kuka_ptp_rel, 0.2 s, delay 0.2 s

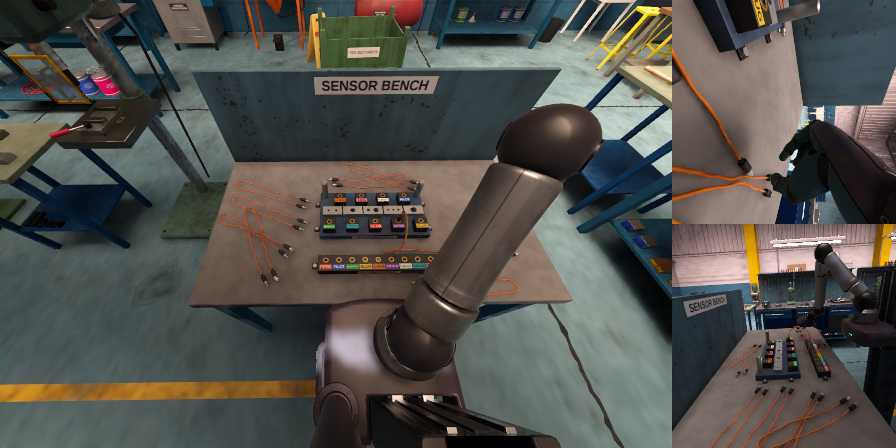R joints 32 41 -19 129 -15 -45 -37, 367 -355 74, 0 -67 -74, 100 -3 3, 9, tips 15 30 124, 15 65 125, 7 43 74, -10 40 66, -22 39 60. Torso joints 751. Base. Head 0 57. Camera 12 152 763, 54 0 -84, 0 -100 0

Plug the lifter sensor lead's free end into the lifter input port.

PTP_REL {A1 0.11, A2 0.62, A3 0.09, A4 -0.26, A5 0.10, A6 -0.38, A7 0.03}
GRIP(9.5)
